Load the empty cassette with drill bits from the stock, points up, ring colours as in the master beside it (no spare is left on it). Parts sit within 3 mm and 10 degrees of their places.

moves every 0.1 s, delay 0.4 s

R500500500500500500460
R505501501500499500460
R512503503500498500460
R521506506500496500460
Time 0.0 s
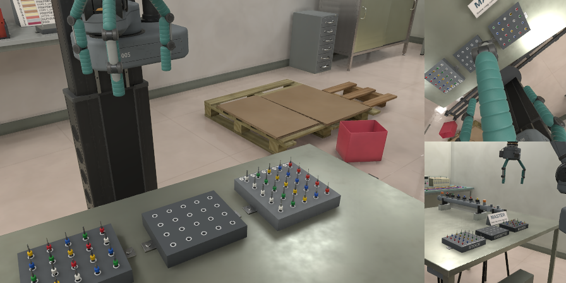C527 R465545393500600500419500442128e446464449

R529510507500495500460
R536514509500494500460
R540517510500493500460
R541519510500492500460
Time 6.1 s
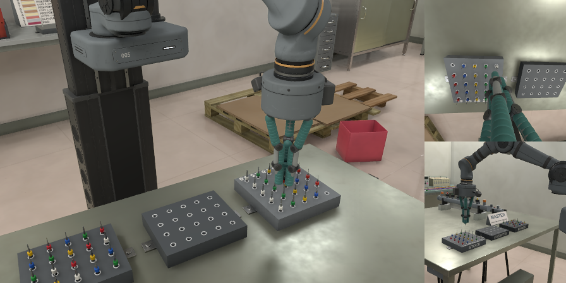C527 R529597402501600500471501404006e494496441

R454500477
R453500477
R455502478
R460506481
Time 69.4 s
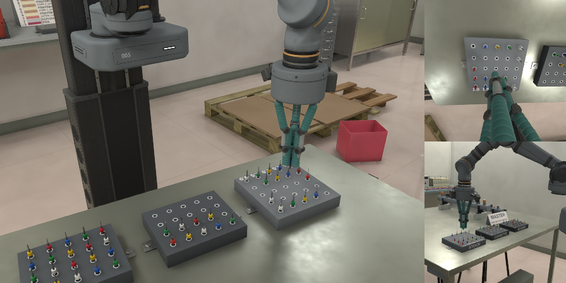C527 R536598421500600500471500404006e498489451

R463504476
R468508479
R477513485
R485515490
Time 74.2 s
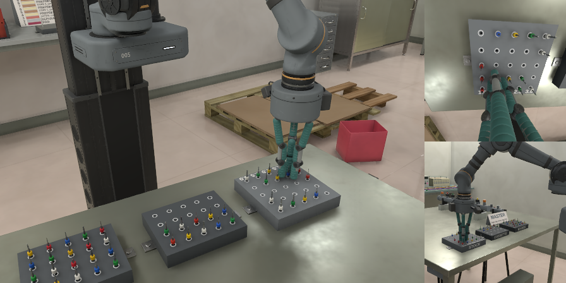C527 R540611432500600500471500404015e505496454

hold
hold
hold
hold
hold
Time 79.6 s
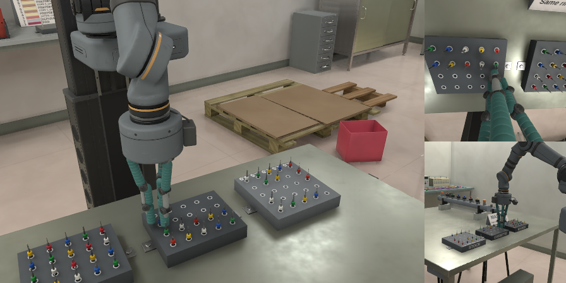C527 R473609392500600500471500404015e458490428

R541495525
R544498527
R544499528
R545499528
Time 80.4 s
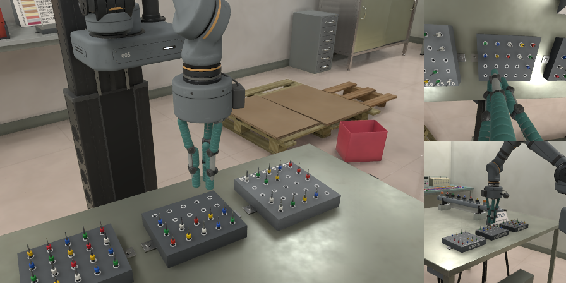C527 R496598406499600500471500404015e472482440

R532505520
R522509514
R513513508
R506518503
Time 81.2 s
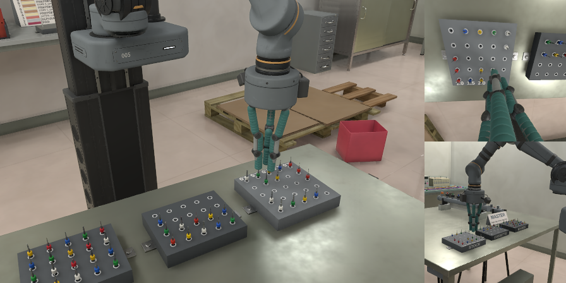C527 R526602425499600500471500404015e494486451

R499505499
hold
hold
hold
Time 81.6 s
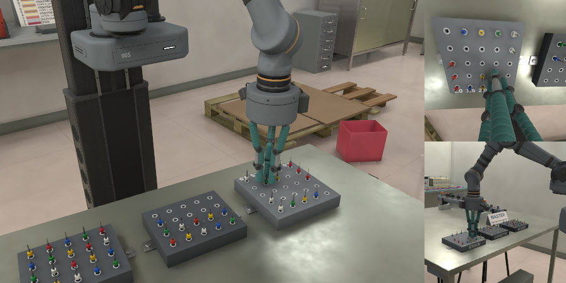C527 R527610425499600500471500404015e496492449

hold
R500500500500500500485
hold
hold
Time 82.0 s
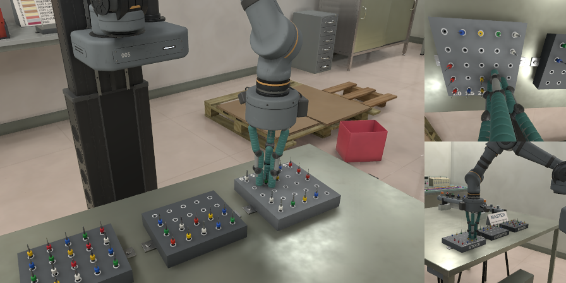C527 R527612425500600500471500404015e496493449

hold
hold
hold
hold
hold
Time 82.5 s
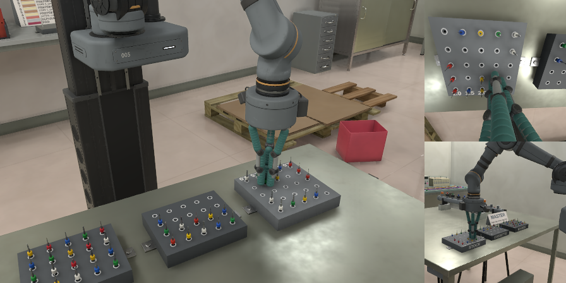C527 R527612425500600500471500404007e496493449

R500497500
R500491500
R500482500
R500475500
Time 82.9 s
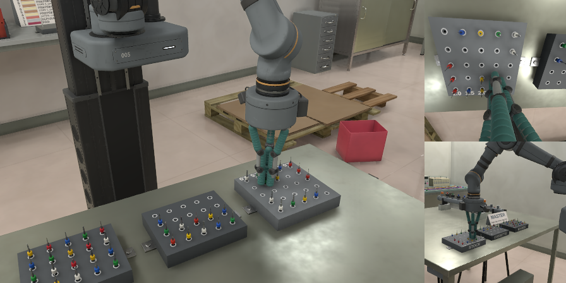C527 R527612425500600500471500404006e496493449

R495474497
R485478491
R473485483
R462491476
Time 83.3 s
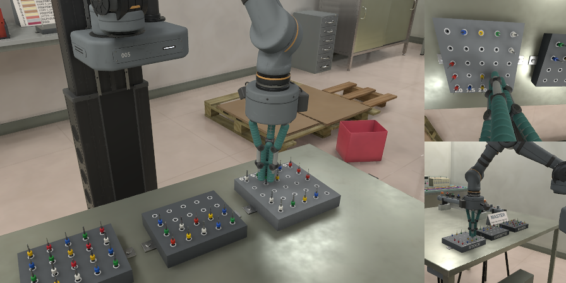C527 R527609425500600500471500404006e495490449

R455496472
R453499470
R453500471
R453500470
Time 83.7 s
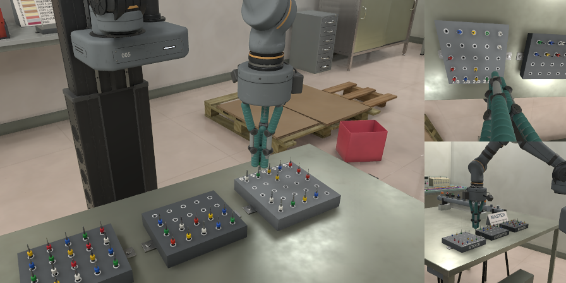C527 R521598421500600500471500404006e488483449

R456502472
R460506474
R468510479
R477515486
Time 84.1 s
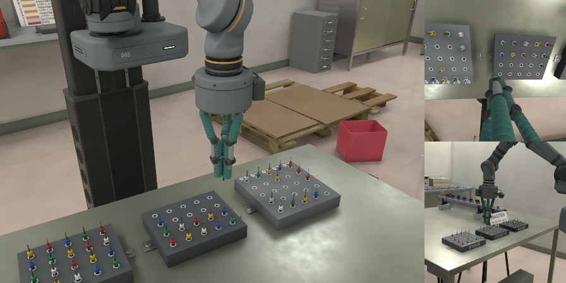C527 R503597410500600500471500404006e474481441

R487513492
R495507497
hold
hold
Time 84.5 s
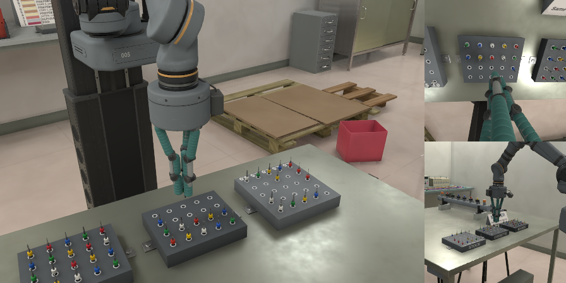C527 R483599398500600501471501404006e463484434

hold
R501510499
R501519499
R500520499
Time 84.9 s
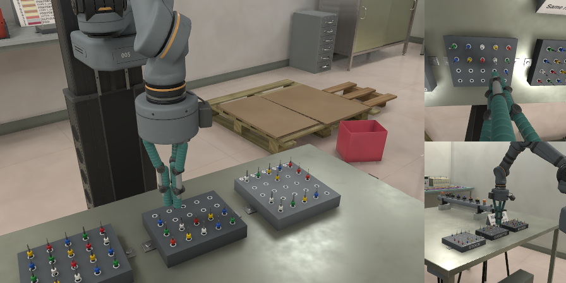C527 R480603396500600500471500404006e461486432

R500514500
R499508501
R500505500
R500502500
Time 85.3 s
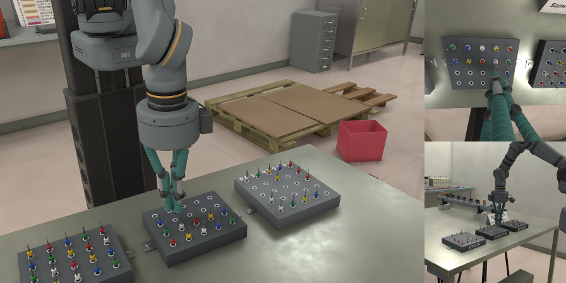C527 R480606396499600500471500404006e462489430

hold
hold
R500500500500500500510
R500500500500500500509
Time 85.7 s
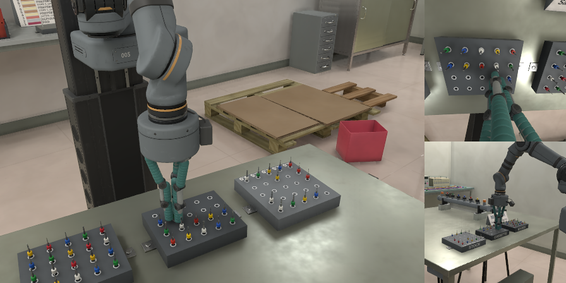C527 R480611396500600500471500404006e463491429

hold
hold
R500497500
R500490500
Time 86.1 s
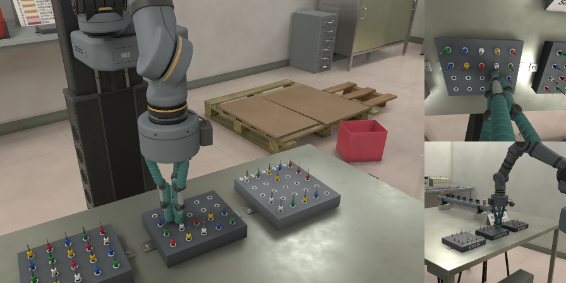C527 R480612396500600500471500404010e463491429

R500483500
R500477500
R506477504
R516482510
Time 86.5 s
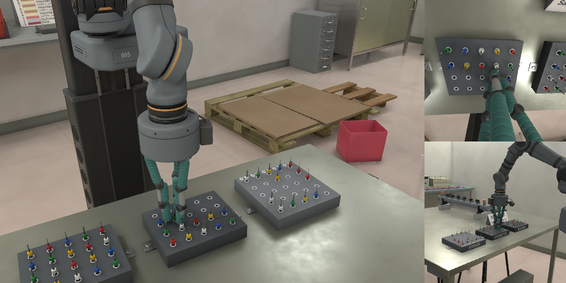C527 R480611396500600500471500404015e463491429

R528488518
R538493524
R543496527
R545498527
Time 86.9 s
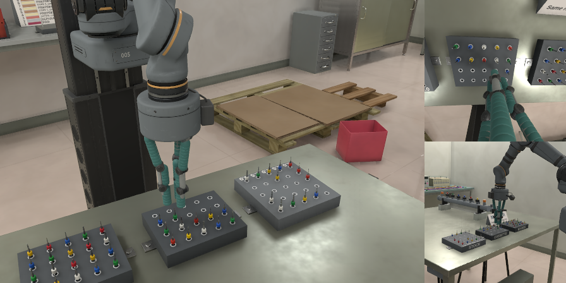C527 R482601397500600500471500404015e462485432

R544499527
R545500528
R544500528
R545500528
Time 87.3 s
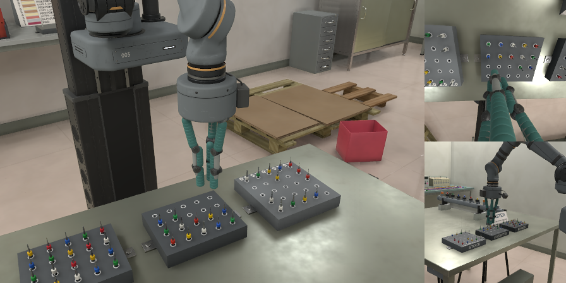C527 R498598407500600500471500404015e472482439

R542501526
R537504522
R527507517
R517511510
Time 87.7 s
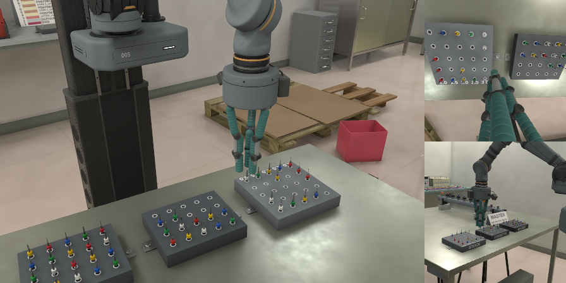C527 R517598419499600500471500404015e485483447

R509515505
R503520502
R501521500
R500518499
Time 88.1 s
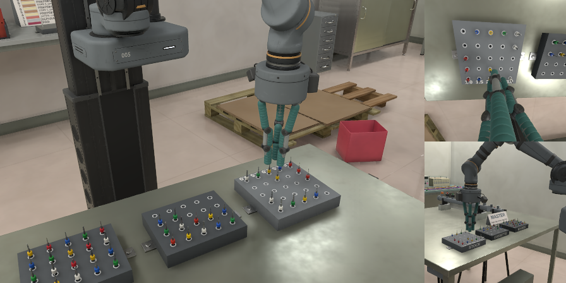C527 R532600428499600500471500404015e496486453

R500512499
R500507500
R500503500
hold
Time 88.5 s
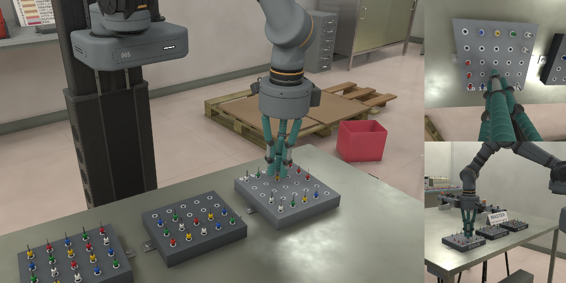C527 R533609429499600500471500404015e500491452

hold
hold
R500500500500500500485
hold
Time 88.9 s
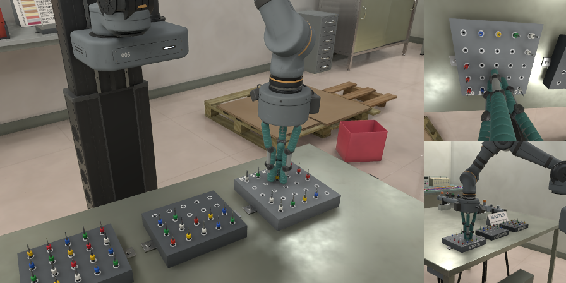C527 R533611429500600500471500404015e501494452

hold
hold
hold
hold
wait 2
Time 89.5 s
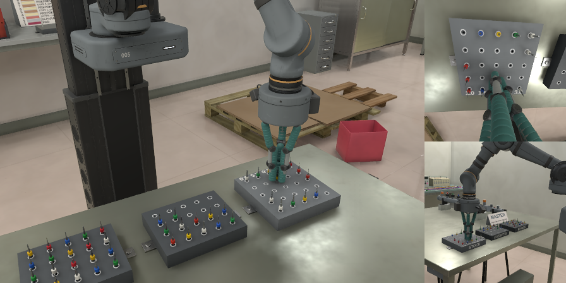C527 R533611429500600500471500404007e501494452

R500497500
R500491500
R500483500
R500475500
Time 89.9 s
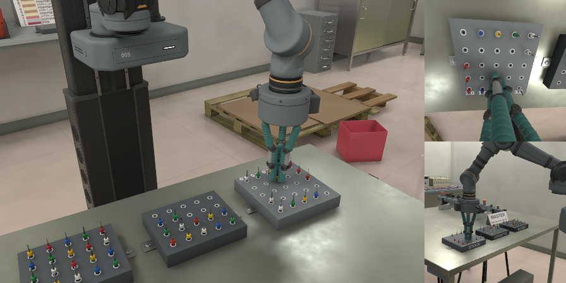C527 R533611429500600500471500404006e501494452

R494474497
R485478491
R473485483
R462491476
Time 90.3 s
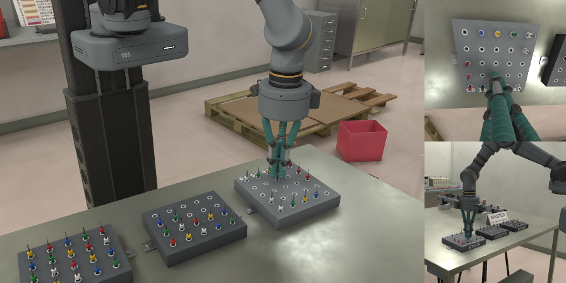C527 R533608429500600500471500404006e500491452

R455495472
R453498470
R453500470
R453501470
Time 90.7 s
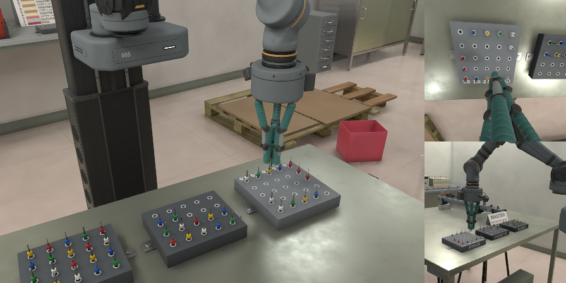C527 R527598425500600500471500404006e493484452

R456502472
R460506475
R468510480
R478515485
